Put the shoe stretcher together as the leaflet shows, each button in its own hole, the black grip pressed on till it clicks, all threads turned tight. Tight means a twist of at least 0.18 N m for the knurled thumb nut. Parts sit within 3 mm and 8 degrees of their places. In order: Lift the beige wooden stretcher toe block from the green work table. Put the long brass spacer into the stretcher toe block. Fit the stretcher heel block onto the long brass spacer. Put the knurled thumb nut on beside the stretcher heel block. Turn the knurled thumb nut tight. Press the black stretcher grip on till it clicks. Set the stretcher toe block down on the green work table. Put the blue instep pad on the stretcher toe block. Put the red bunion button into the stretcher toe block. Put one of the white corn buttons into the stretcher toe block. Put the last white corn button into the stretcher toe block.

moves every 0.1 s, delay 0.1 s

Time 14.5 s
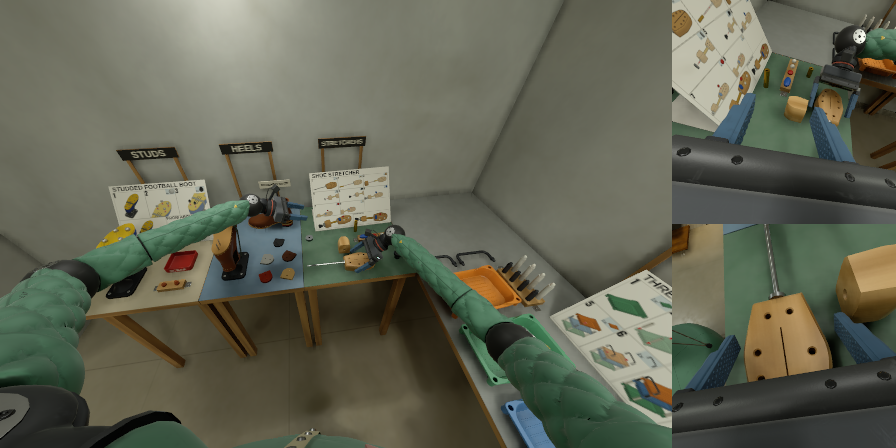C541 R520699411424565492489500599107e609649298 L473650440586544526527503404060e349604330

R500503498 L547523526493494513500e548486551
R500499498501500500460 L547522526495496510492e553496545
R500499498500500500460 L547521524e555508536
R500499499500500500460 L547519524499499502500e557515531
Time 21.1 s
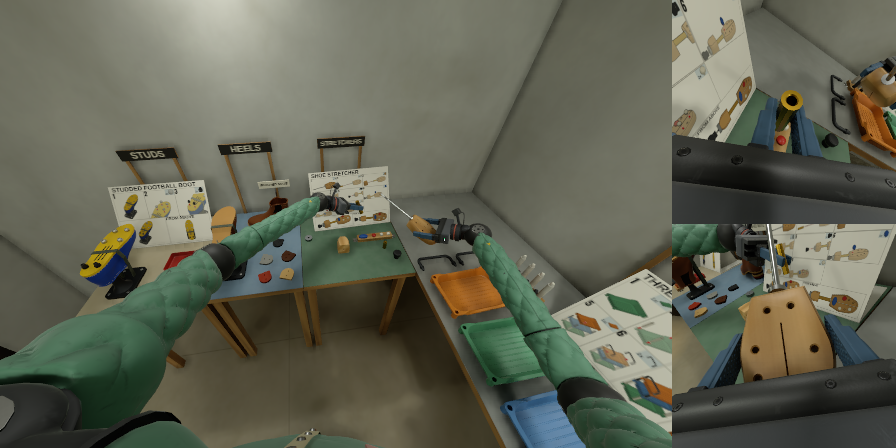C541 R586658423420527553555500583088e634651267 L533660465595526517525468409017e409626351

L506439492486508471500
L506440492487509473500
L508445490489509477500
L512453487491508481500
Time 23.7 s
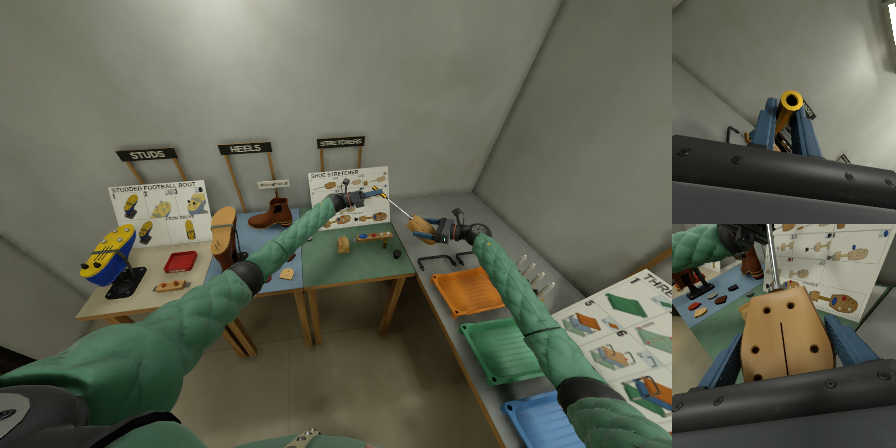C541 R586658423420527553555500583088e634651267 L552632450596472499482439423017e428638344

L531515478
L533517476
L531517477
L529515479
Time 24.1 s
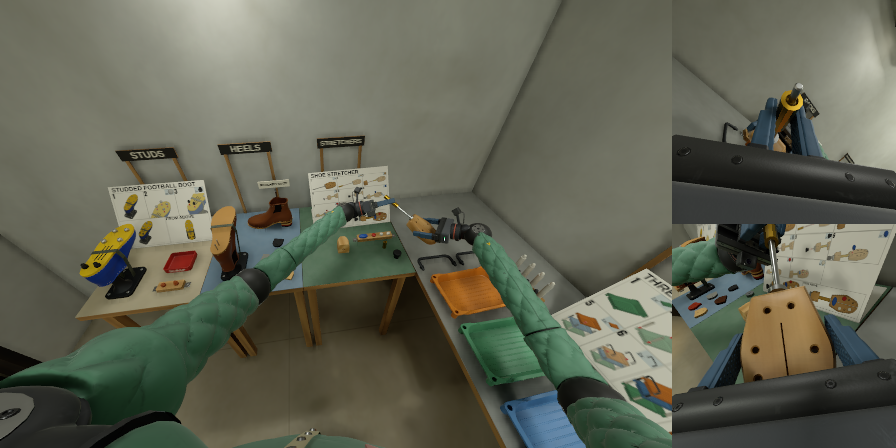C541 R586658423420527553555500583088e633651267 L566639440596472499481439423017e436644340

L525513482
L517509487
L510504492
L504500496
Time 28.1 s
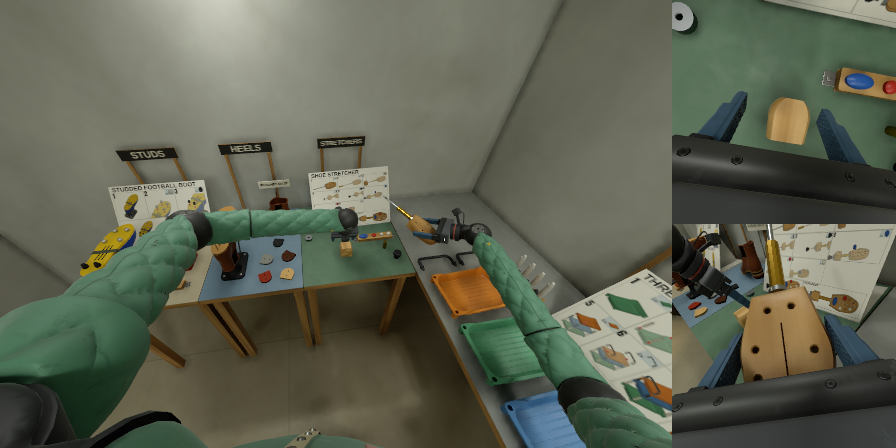C541 R586658423420527553555500583088e634651267 L508684433497590543600500507080e397601361

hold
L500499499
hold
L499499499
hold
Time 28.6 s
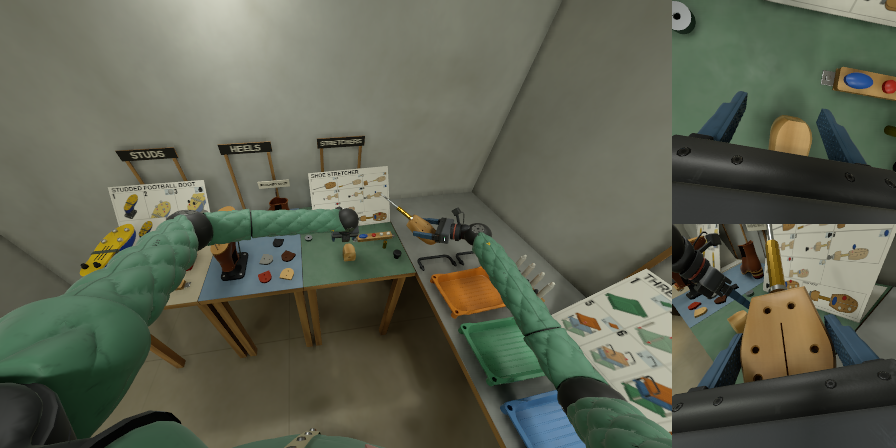C541 R586658423420527553555500583088e634651267 L508684433497590543600500507080e397601361

hold
L502489494
L506481487
L512483478
L514495473
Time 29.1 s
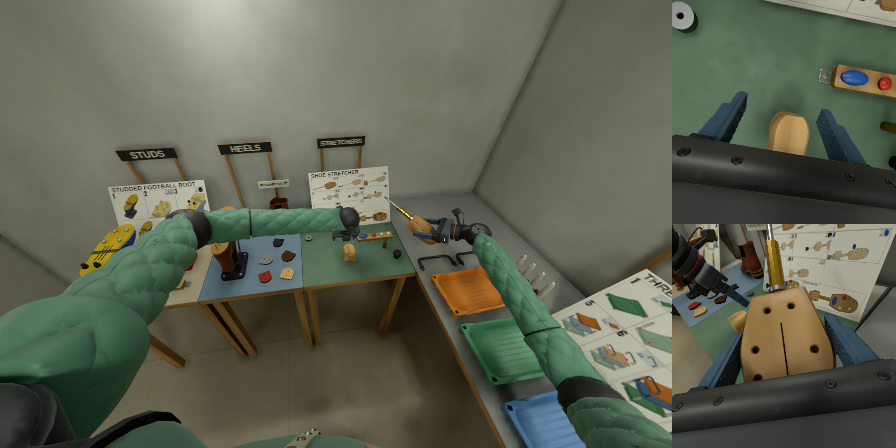C541 R586658423420527553555500583088e634651267 L510681431497590543600500507080e397600361

L513513477499500500500
L508527487
L503531496e516516498
L500527500e513512499
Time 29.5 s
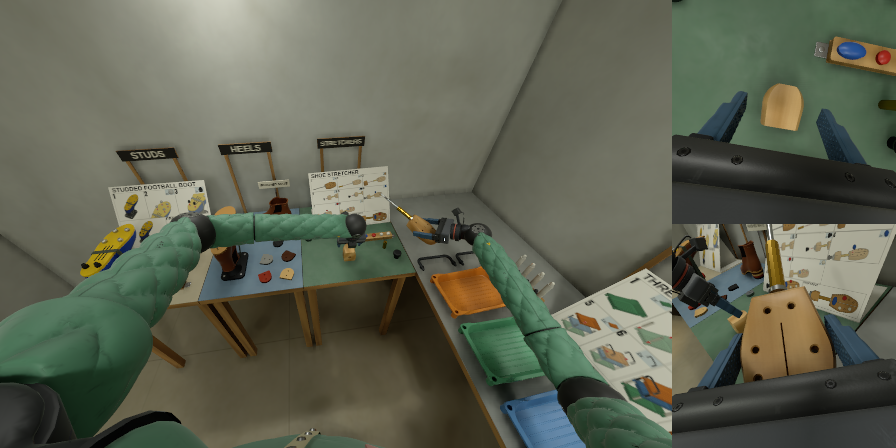C541 R586658424420527553555500583088e634651267 L515685423497590543600500507080e399604361

L499521503
L499519503
L499516504
L499516503
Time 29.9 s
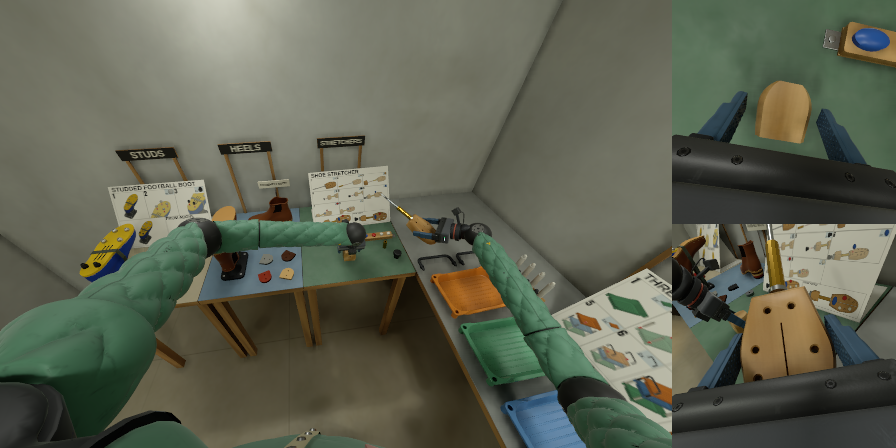C541 R586658423420527553555500583088e634651267 L515695424497590543600500507080e402608360

L498509502
hold
hold
L499498499
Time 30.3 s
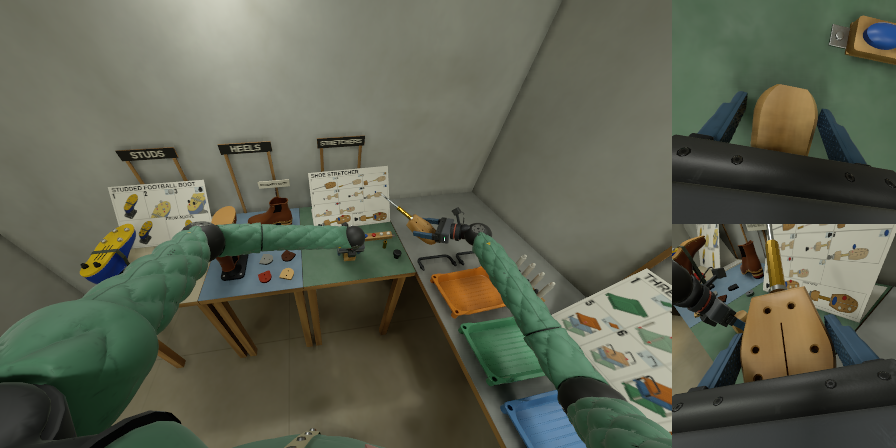C541 R586658423420527553555500583088e634651267 L515700425497590543600500507080e403610359

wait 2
L499499499500500500460
L499498499500500500460
L499498499500500500460
L499498499500500500460
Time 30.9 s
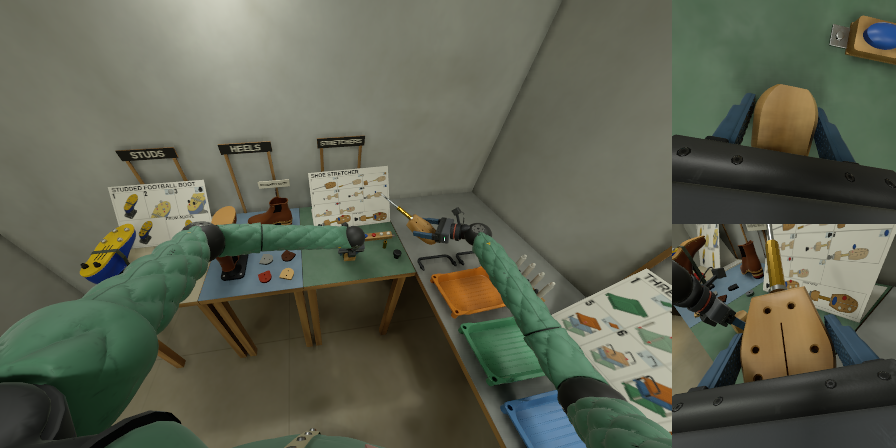C541 R586658423420527553555500583088e634651267 L515700425497590543600500507056e403610359

L499499499500500500490
L499498499500500500490
L500491499500499500490
L500479499
L500465502501497500500
L501455506501493502500e509483510
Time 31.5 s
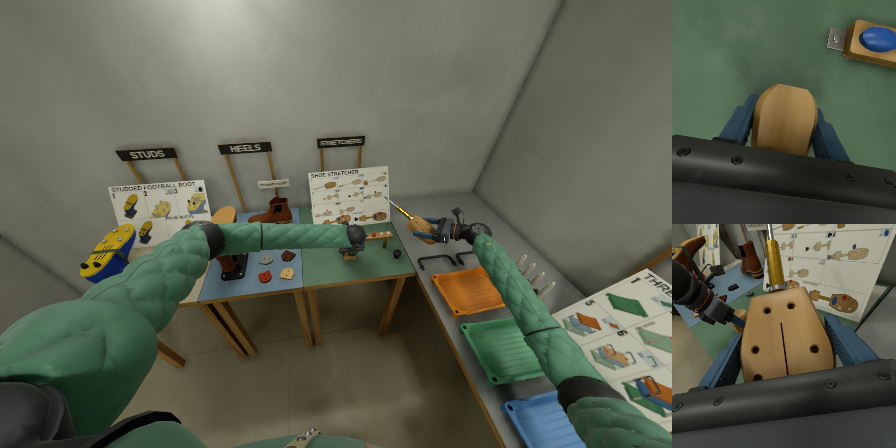C541 R586658423420527553555500583088e634651267 L515695425496590543600500508056e402607360

L503450511502489504500e519480514
L506447515503485505500e527480515
L507447517504482506500e533482515
L507443518506479506500e538480516
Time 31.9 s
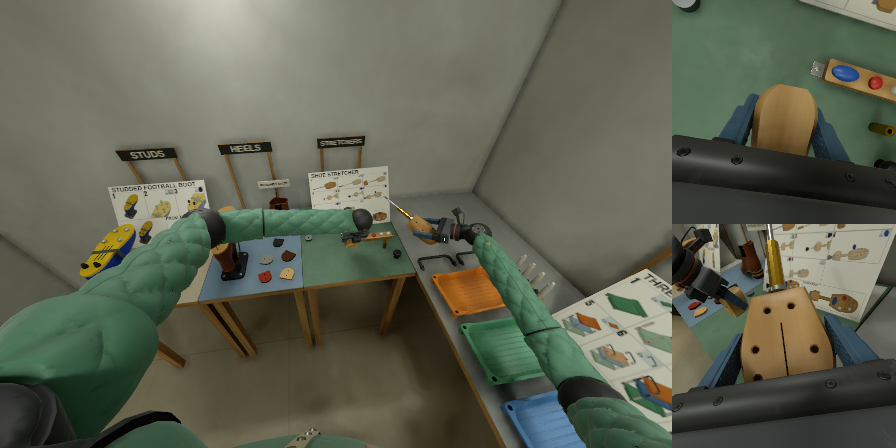C541 R586658423420527553555500583088e634651267 L517675430484588544597504525056e410599365

L506445518507479507500
L506444519508478507500
L508446521509479507500e548465516
L510447523510479507500e553452517
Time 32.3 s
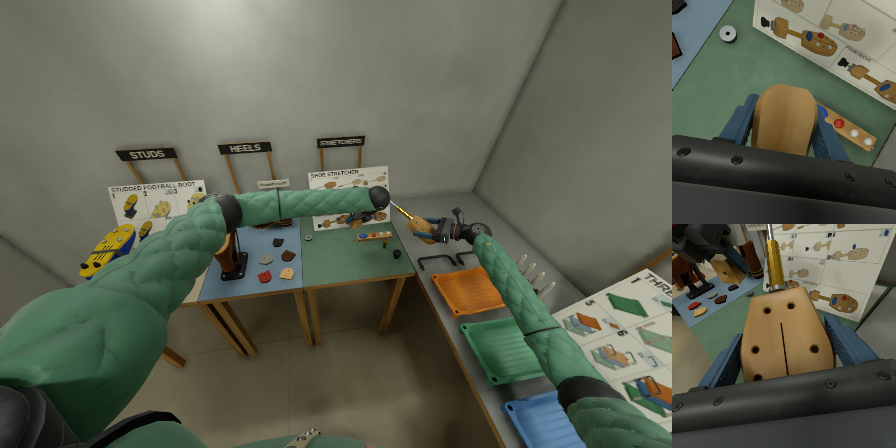C541 R586658423420527553555500583088e634651267 L519656437466583545586509550056e420592369

L512447528511480507500e559448515
L515454530511482506500e562453509
L519461534511485506500e569468503
L524469536509487505500e575486495
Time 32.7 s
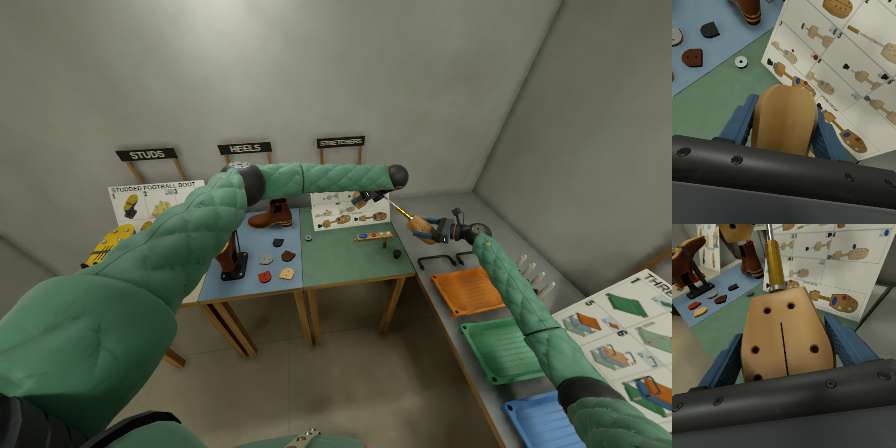C541 R585658423420527553555500583088e633651267 L526634450444570544566505575056e445567375

L526484525507491503500
L526497506505495502500
L520505494
L509503493
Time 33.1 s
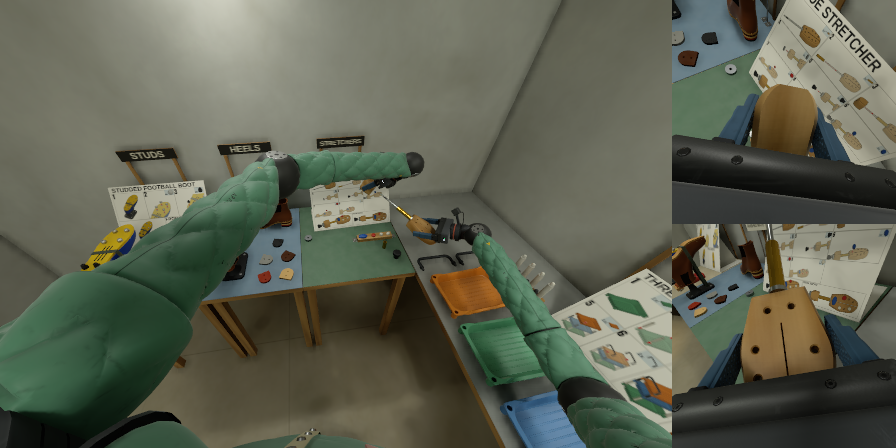C541 R585658423420527553555500583088e633651267 L535629458436564542556502583056e461567372

L500500497
hold
hold
hold
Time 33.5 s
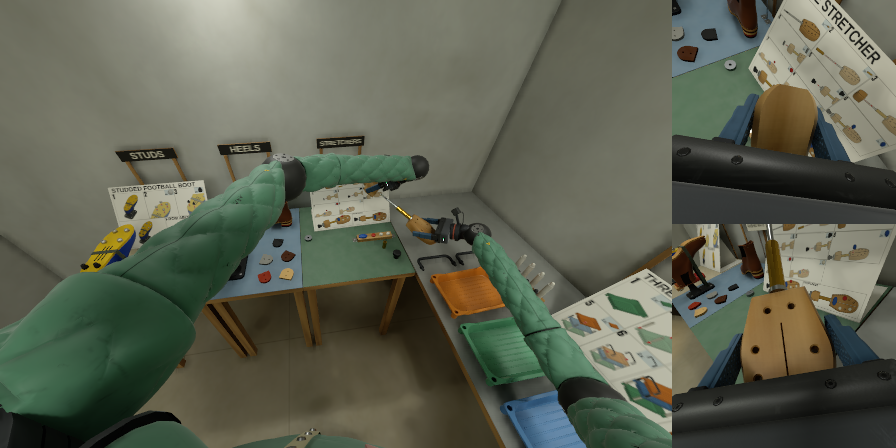C541 R585658423420527553555500583088e633651267 L538631457436564543556501583056e464568372

hold
L499499497
hold
L498498498
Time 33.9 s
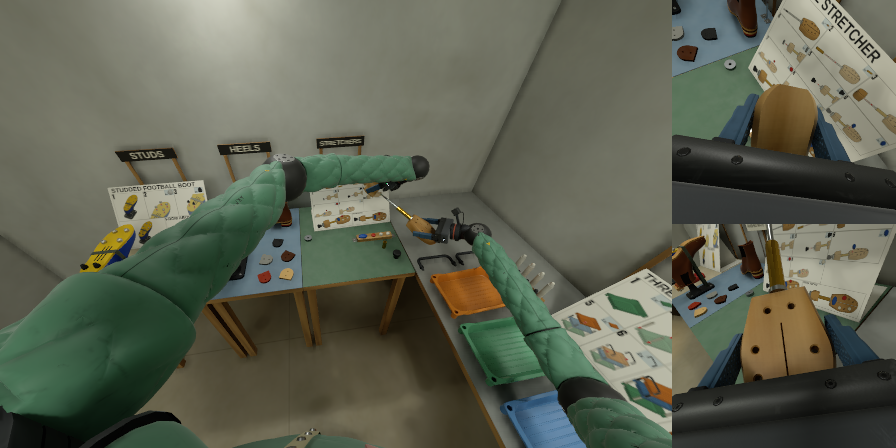C541 R585658423420527553555500583088e633651267 L538631457436564543557501582056e464568371

hold
hold
L502500496498500500500
L505502494496499501500
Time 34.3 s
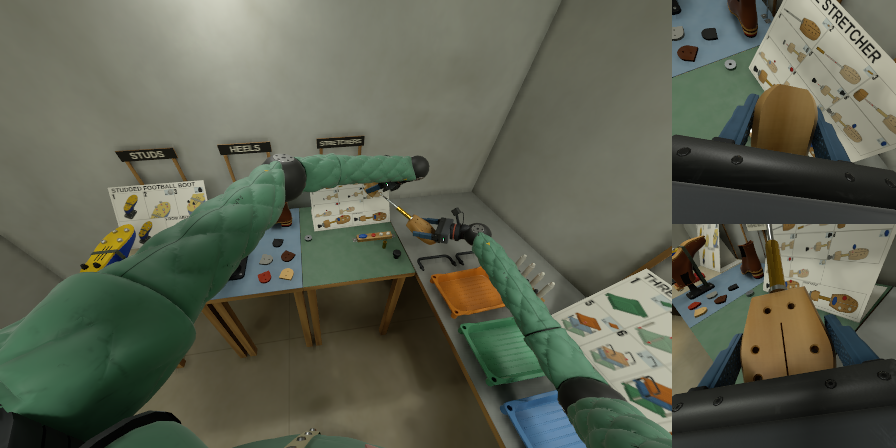C541 R585658423420527553555500583088e633651267 L538631457436564543556502583056e464568371

L507503493
L506502494
L504501494
L503501495
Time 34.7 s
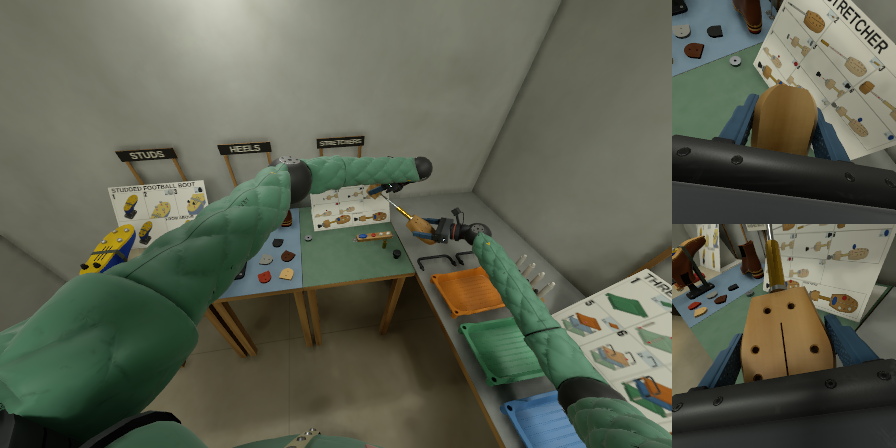C541 R585658423420527553555500583088e633651267 L541632455435565540556505583056e467569370

L502500496
hold
hold
hold
hold
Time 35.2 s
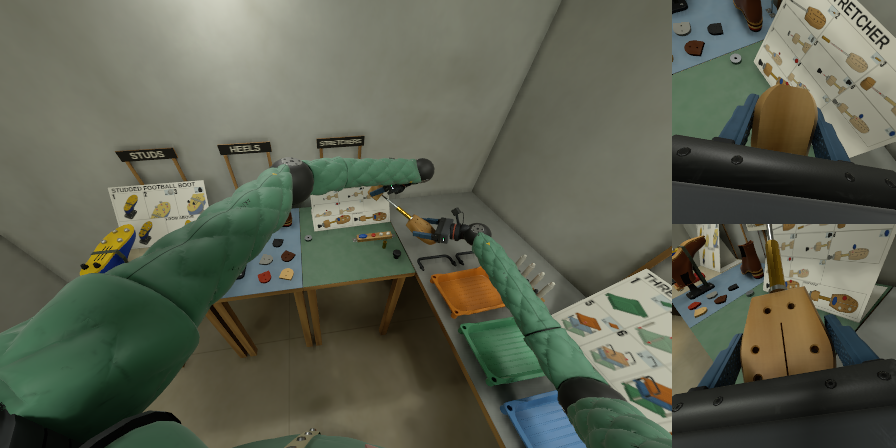C541 R585658423420527553555500583088e633651267 L542633454435565540556505583056e468570370

L505502494
L512506490
L520510484
L523511482
L525512481
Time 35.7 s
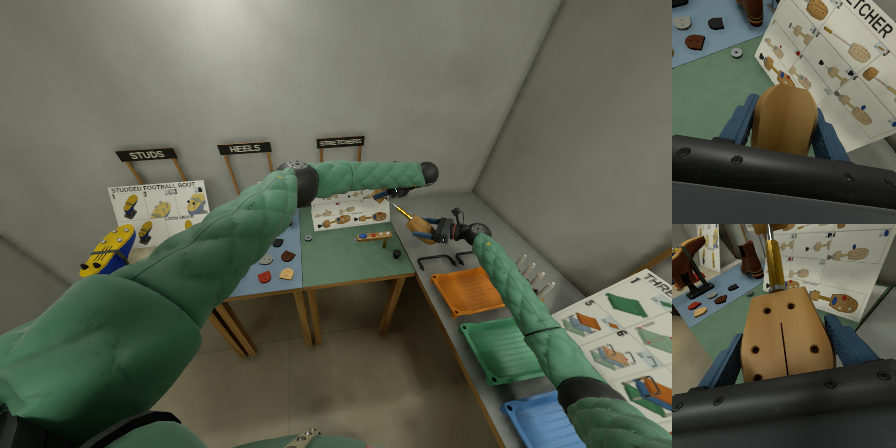C541 R585658423420527553555500583088e633651267 L548637450435565540556505583056e474572368

L525512481
L517509486
L510505490
L503500495
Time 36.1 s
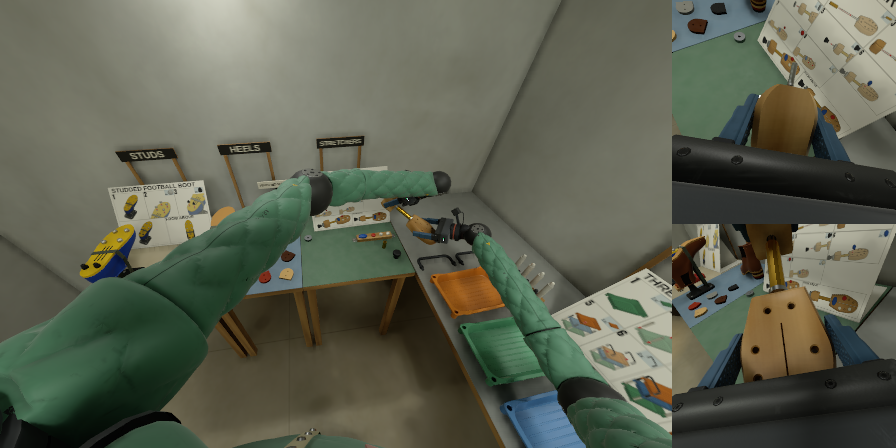C541 R585658423420527553555500583088e632651267 L556641444435565540556505583056e480575365

L501499497500500500516
hold
hold
hold
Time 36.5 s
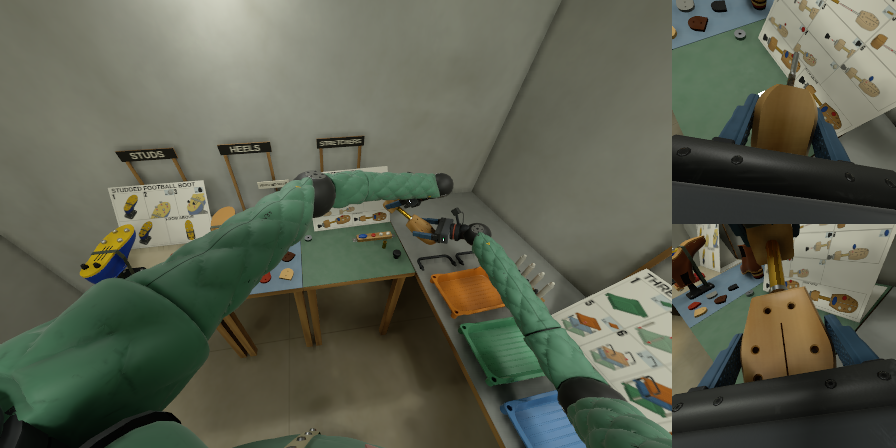C541 R585658423420527553555500583088e633651267 L558642443435564540556505583064e482576365

R499496499501500501500 L499497498
L506489494
R499497499 L514479489
L519467487500499498500
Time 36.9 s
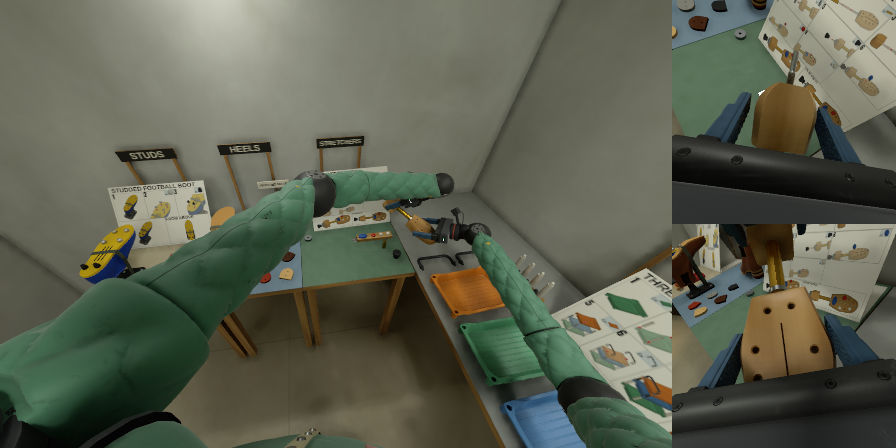C541 R585658423420527553555500583088e633651267 L560640441435565540556505583072e484574364

L516458488500498495500
L506450492499498493500e505474502
L491450498499497492497e493466507
L469467503499496491500e474465512
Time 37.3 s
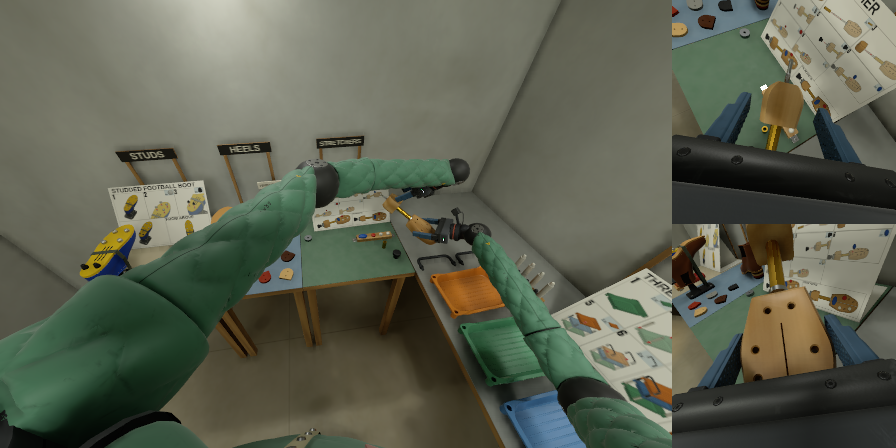C541 R584658423420527553555500583088e632651267 L564623438439569538554502584072e480562367

L452489505499495490500e459472514
L442507506499495490500e449487513
L442515506498494489497
L445521505497494489500
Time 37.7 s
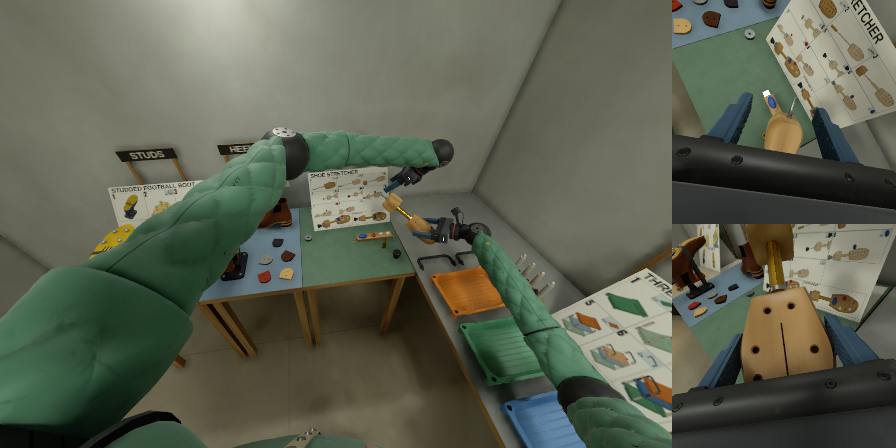C541 R585658423420527553555500583088e633651267 L547619441446577534549496587066e457553374

L446522505497494488500
L447523504498494488500
L447523505498493488497
L447525505497493488500
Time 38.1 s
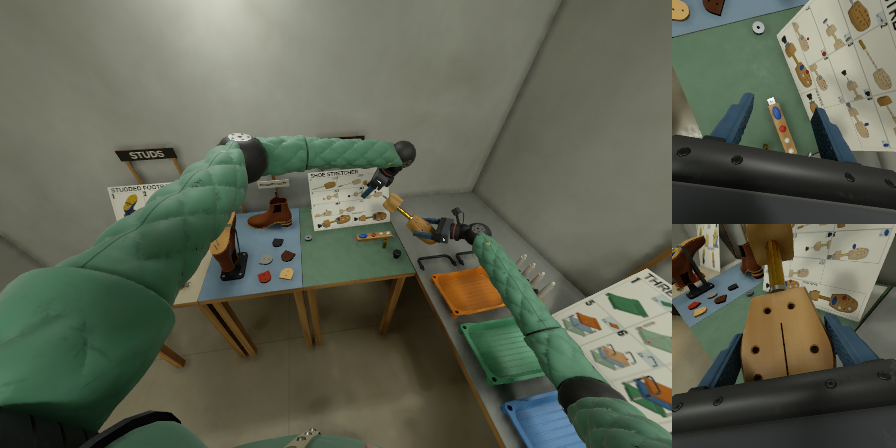C541 R585658423420527553555500583088e633651267 L525629444457586527540492591063e431560375

L448525505497493488500
L449527504497493488500
L448527504497492488497
L450526504496492489500
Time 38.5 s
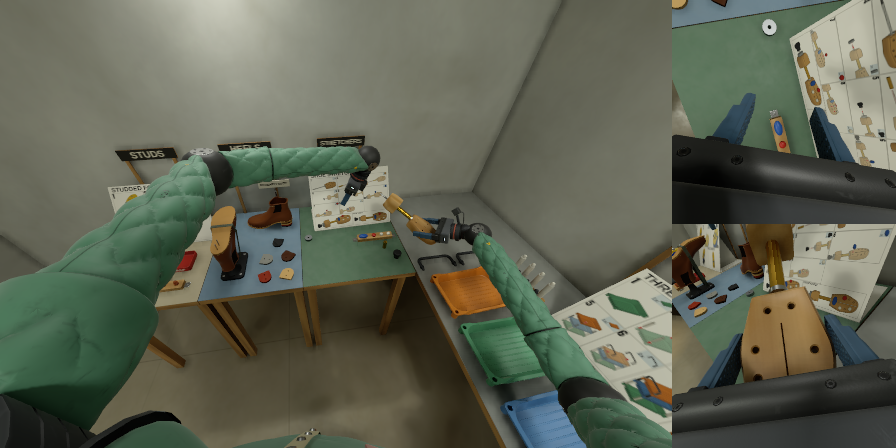C541 R586658423420527553555500583088e634651267 L505640447470594519529490595060e409568372

L450526504496493490500
L449529505496493490500
L450530505496493490500e472521487
L452531504496493490500e475520487
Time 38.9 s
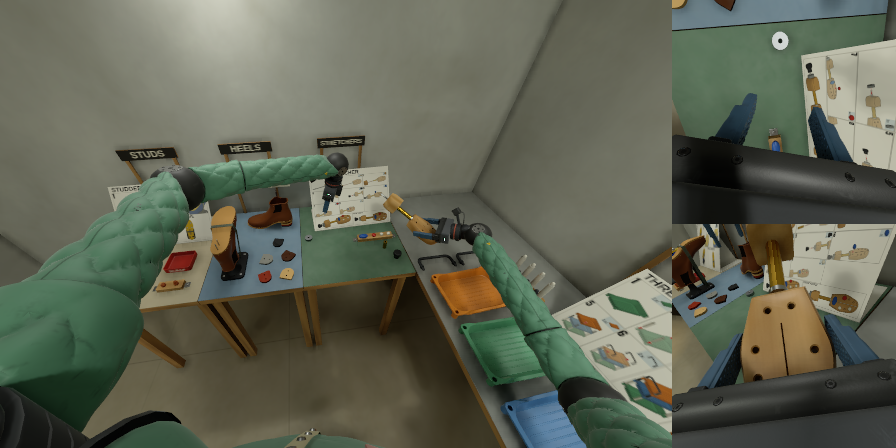C541 R586658423420527553555500583088e634651267 L485652450482598510517493598060e393576367

L454532504497494491497
L458539503497494492497
L467543503497495492500
L482549501497496493500
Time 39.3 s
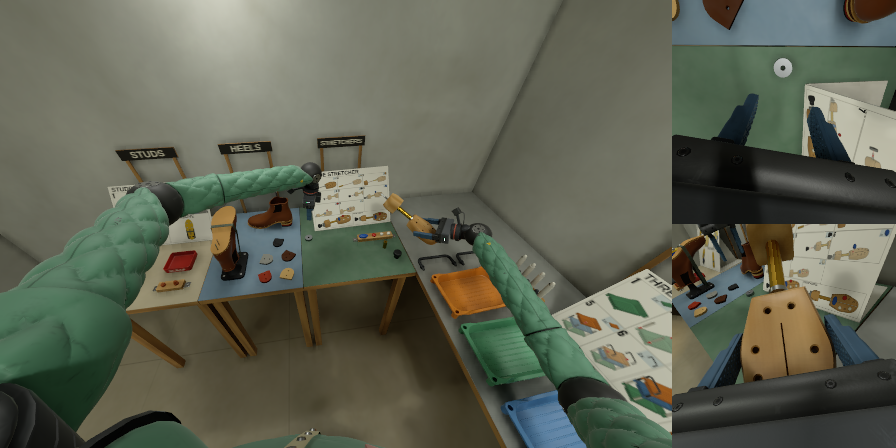C541 R586658423420527553555500583088e634651267 L468667452494600504508497600057e383584361

L494553499497496495500
L502548498498497497500
L501537498
L500519499
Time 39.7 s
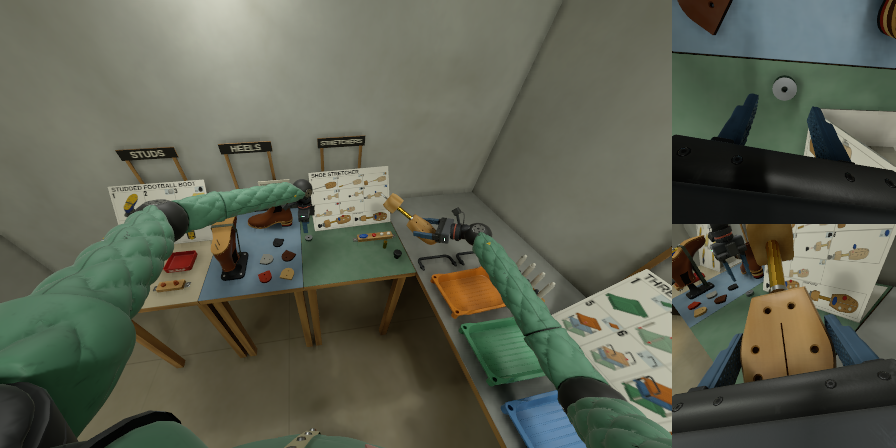C541 R586658423420527553555500583088e634651267 L465688452500600499503501600057e386595359

hold
hold
hold
hold
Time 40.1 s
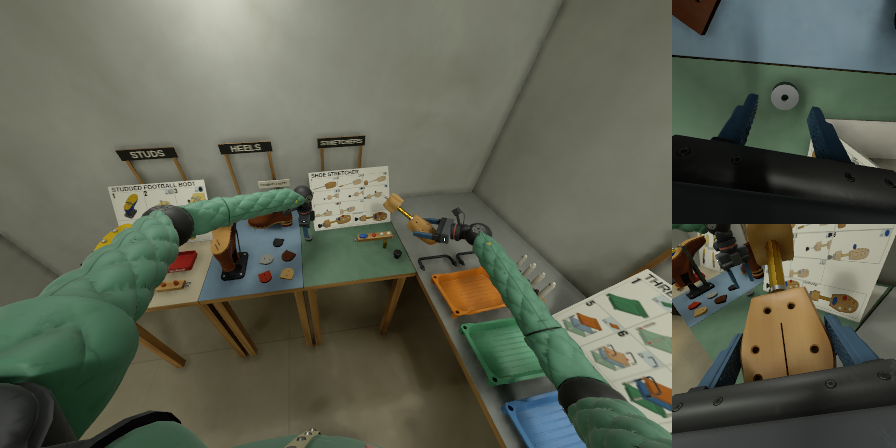C541 R586658423420527553555500583088e634651267 L465691452500600500503500600057e387596359

hold
hold
L500498500
hold
hold
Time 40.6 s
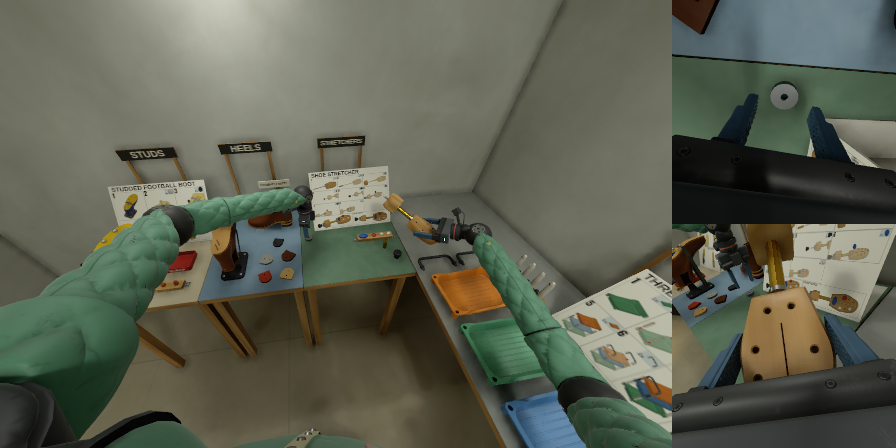C541 R586658423420527553555500583088e634651267 L465691453500600500503500600057e387596359

hold
L501508499
L502518499
L502523499
L500520499
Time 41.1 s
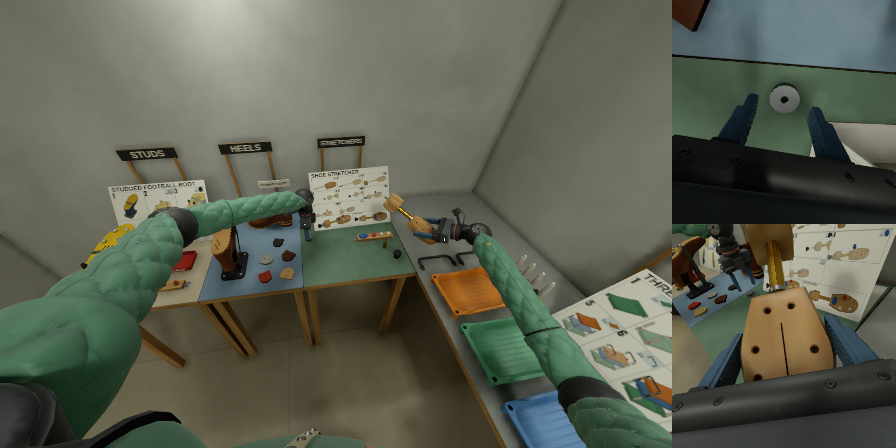C541 R586658423420527553555500583088e634651267 L466697453500600500503500600057e390599359

L500517498
L499511499
L499504499
L499501499500500500460
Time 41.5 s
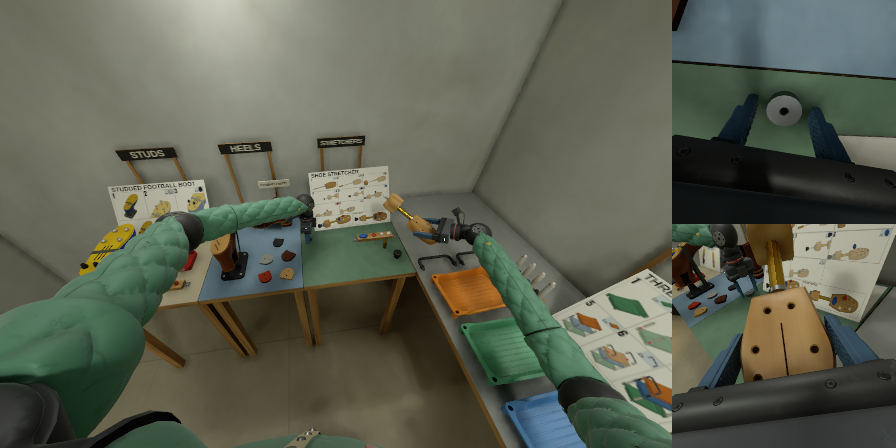C541 R586658423420527553555500583088e634651267 L466703453500600500503500600057e392601359

L499499499500500500460
L499498499500500500460
L499498499501500500460
L499498499501500500463
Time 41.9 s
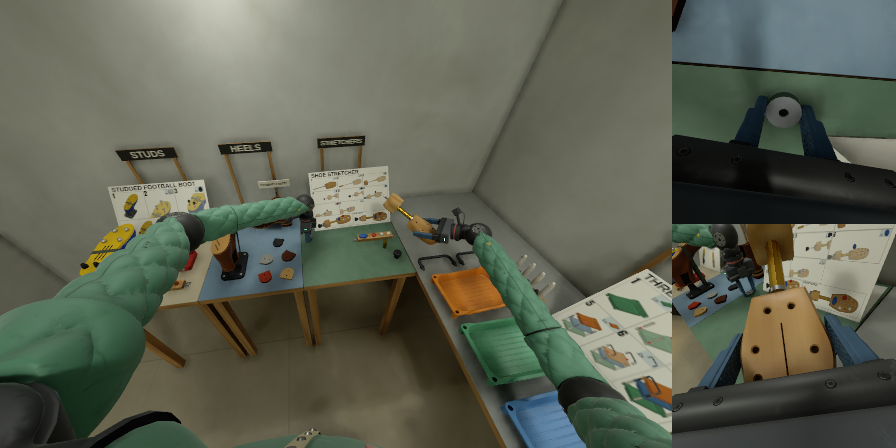C541 R586658423420527553555500583088e634651267 L466703453500600500503500600036e392601359

hold
L500496499
L500485499
L503472499499499499500
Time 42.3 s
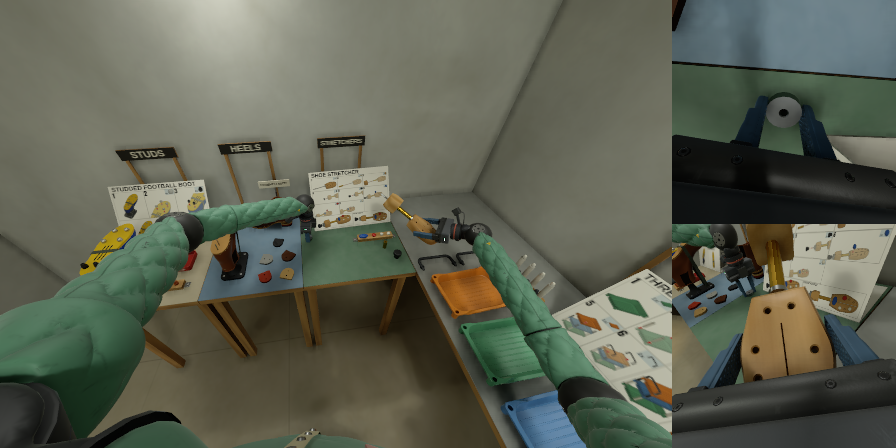C541 R586658423420527553555500583088e634651267 L466701453500600500503500600036e391601359

L512461500497497495500e508488508
L525458500494495491500
L537457501491493488500
L544458502489491486500
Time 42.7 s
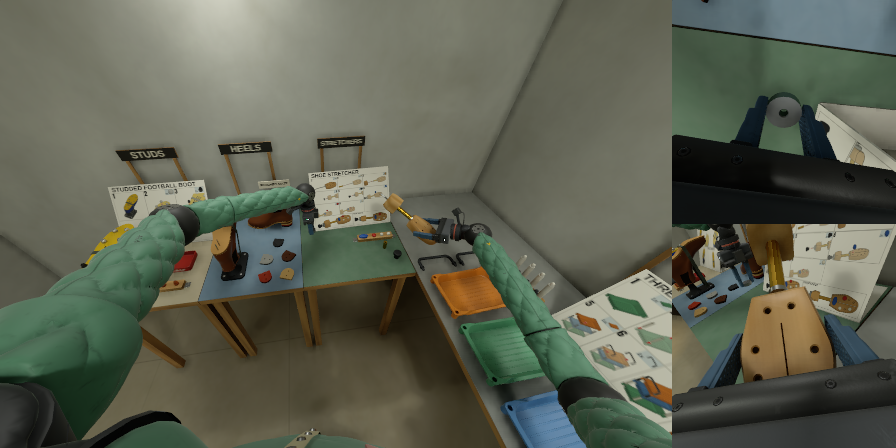C541 R586658423420527553555500583088e634651267 L475685453511599493497507600036e392596361

L546459503487489485500
L547458502485489484500
L546458501484489483500
L547456501482488483500
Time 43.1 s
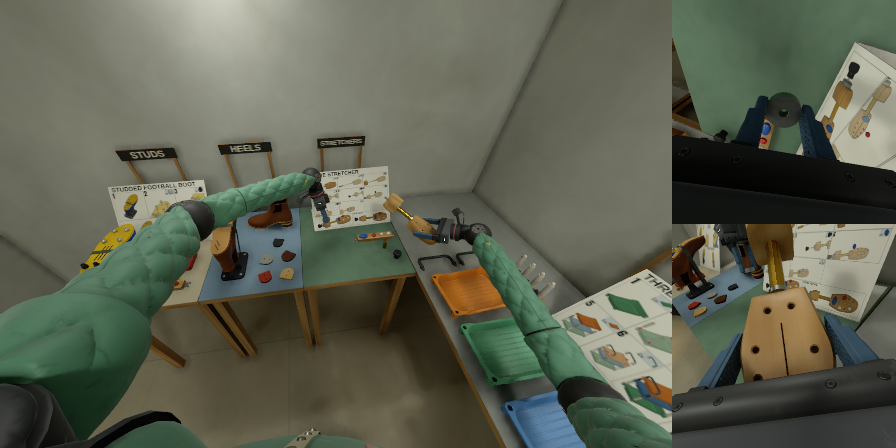C541 R586658423420527553555500583088e634651267 L492671454531593478486527595036e399595363

L546457502481488483500
L548456502480489483500
L546456502480490484500
L546455501480491486500
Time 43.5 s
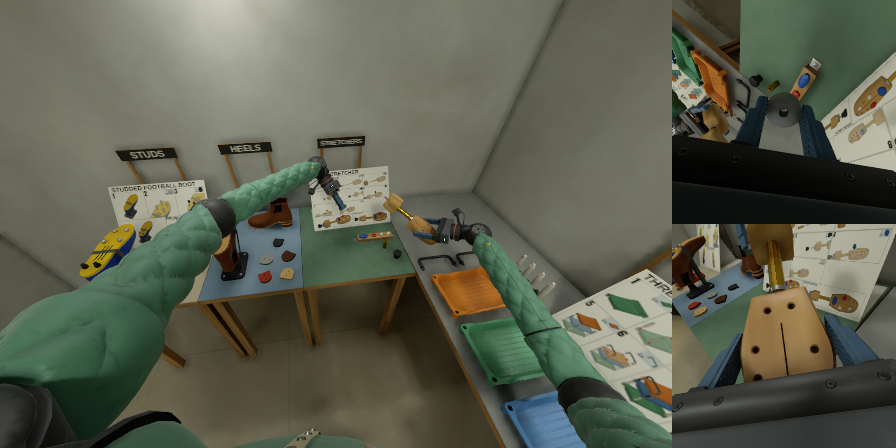C541 R586658423420527553555500583088e634651267 L514651455557572460481559579036e418596367

L544456502481492487500
L544456501482494488500
L544460499485495490500
L545464496487496491500
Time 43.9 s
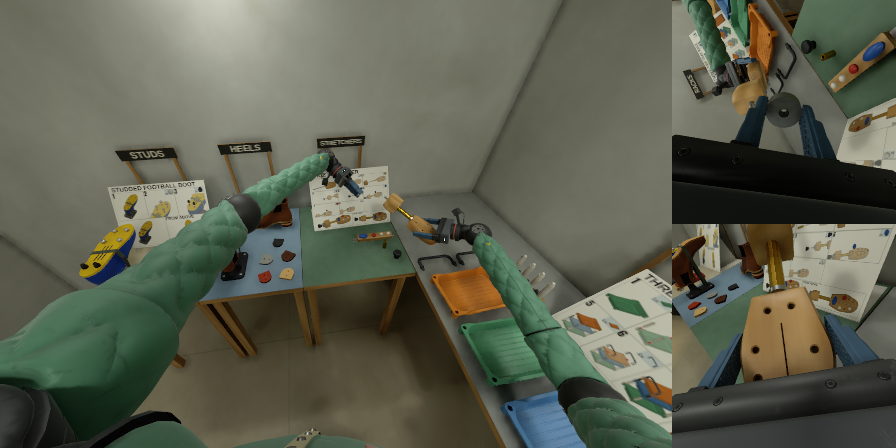C541 R586658423420527553555500583088e634651266 L530636455570552450485578561036e431594369

L537482490491497495500
L529498486
L514504489499499499500
L504500494
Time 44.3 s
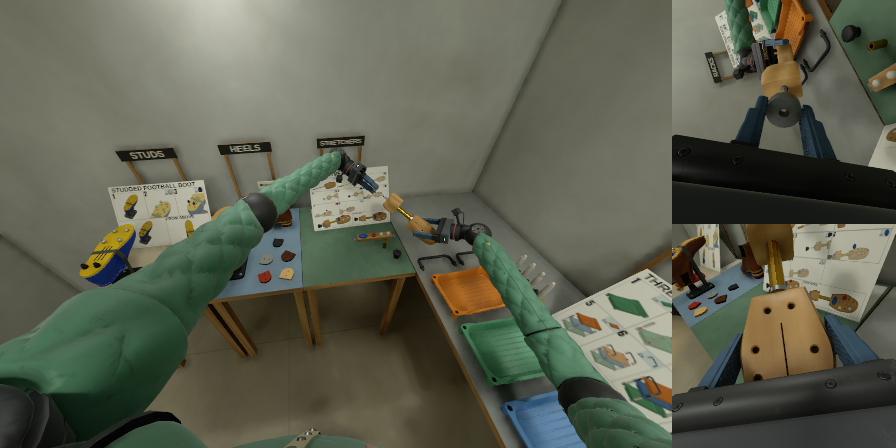C541 R585658423420527553555500583088e633651266 L545631452574542448488585552036e442594369

hold
hold
L503500495
L507502493500501500500
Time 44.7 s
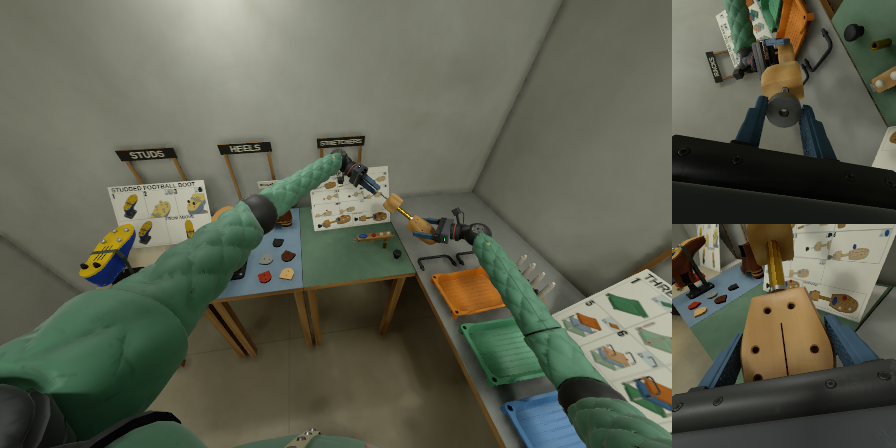C541 R586658423420527553555500583088e634651266 L546632451574542448488585551036e442595368

L508503492
L506502493
L504502493
L504502493
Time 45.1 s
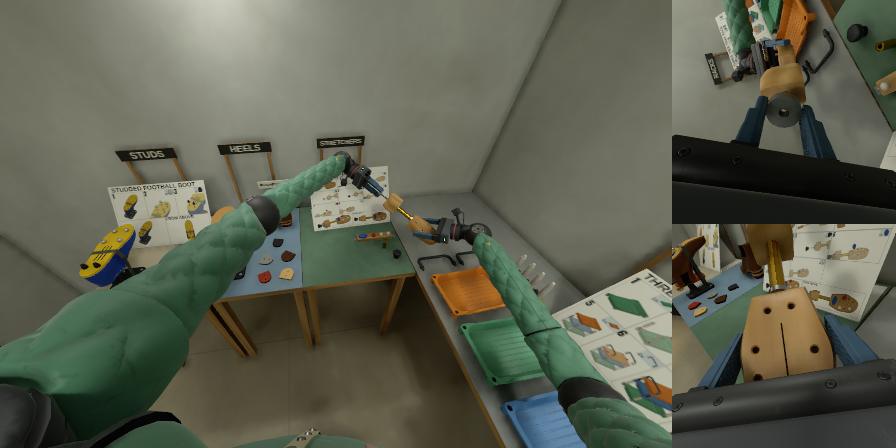C541 R585658423420527553555500583088e633651266 L549634449574542447489585551036e443596368

L505502493
L506502494
L506502494
L505502493
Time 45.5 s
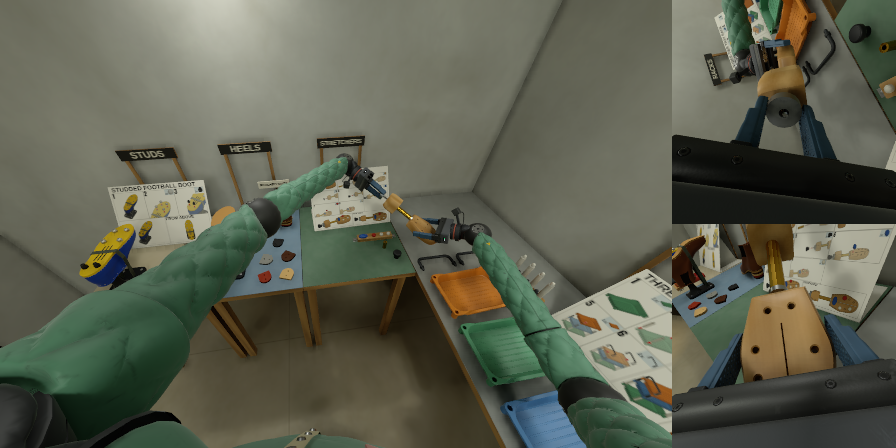C541 R586658423420527553555500583088e634651266 L552635447574542447489585551036e445597367

L505502493
L505501493503501498500
L502499496518509489500
L500498497533518478500
